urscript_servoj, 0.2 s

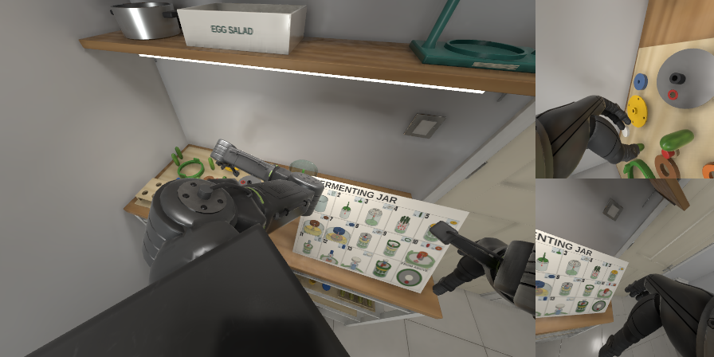R joints 135 22 -117 133 -101 68 -69, 402 -29 1217, 0 0 -100, 100 0 0, 81, tips 13 -10 103, 18 89 104, 3 90 105, -11 90 102, -24 88 86. L joints 58 4 102 109 -23 -65 -107, 250 645 993, -35 43 -83, -87 -48 11, 31, tips 12 -18 104, 20 -61 105, 5 -61 105, -8 -34 55, -18 -33 50. Torso joints 871. Base. Head 57 48. Camera 97 68 1539, 36 56 -74, 84 -54 0
servoj([2.3482, 0.3902, -2.0333, 2.3181, -1.7673, 1.1869, -1.2036]) # right
rq_move(0) # right
set_thumb([0.013, -0.010, 0.103]) # right
set_index([0.018, 0.089, 0.104]) # right
set_middle([0.003, 0.090, 0.105]) # right
set_ring([-0.011, 0.090, 0.102]) # right
set_little([-0.024, 0.088, 0.086]) # right
servoj([1.0054, 0.0647, 1.7819, 1.9077, -0.3974, -1.1264, -1.8716]) # left
rq_move(157) # left
set_thumb([0.012, -0.018, 0.104]) # left
set_index([0.020, -0.061, 0.105]) # left
set_middle([0.005, -0.061, 0.105]) # left
set_ring([-0.008, -0.034, 0.055]) # left
set_little([-0.018, -0.033, 0.050]) # left
set_torso([0.871])
set_base([0.000, 0.000, 0.0000])
set_head([0.9991, 0.8383])

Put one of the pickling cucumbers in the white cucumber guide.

servoj([2.3475, 0.3893, -2.0343, 2.3183, -1.7689, 1.1870, -1.2020]) # right
servoj([0.7187, 0.1078, 1.7391, 1.9273, -0.1292, -1.1004, -1.7710]) # left
set_index([0.019, -0.062, 0.105]) # left
set_ring([-0.008, -0.034, 0.054]) # left
set_little([-0.018, -0.033, 0.049]) # left
set_base([0.000, 0.000, -0.0003])
